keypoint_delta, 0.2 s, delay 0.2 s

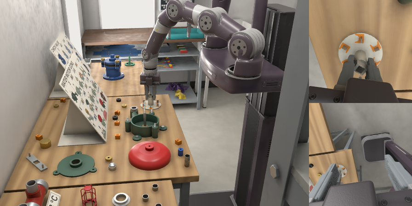R 126 382 1636, 0 100 1, 99 0 14, 94. L -23 638 1410, 0 100 -1, -99 0 14, 26. Base. Camera 1545, 0 43 90, 100 1 0

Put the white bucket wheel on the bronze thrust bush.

R500500500500500500500500500 L498467489511500499491500499 B500500500
